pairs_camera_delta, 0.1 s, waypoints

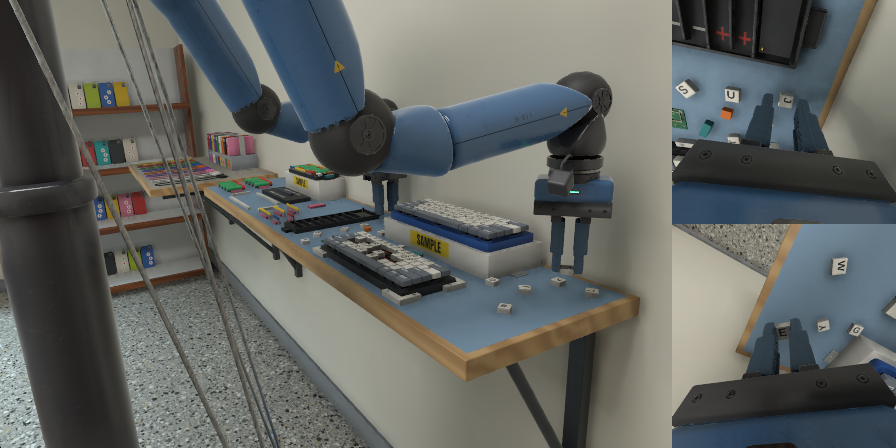R 330 55 702, 5 96 26, -91 -6 41, 17. L 122 -38 1203, 6 96 26, 89 -17 42, 27. Base. Camera 319, -6 -96 -26

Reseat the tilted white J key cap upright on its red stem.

R: position x=+0 y=+1 z=+0 rotation rx=+0.0 ry=+0.1 rz=+0.0 grip=-4 | L: position x=+4 y=+19 z=+6 rotation rx=-0.1 ry=+0.6 rz=+0.0 | base forward=-1 left=+0 turn_left=+0.0
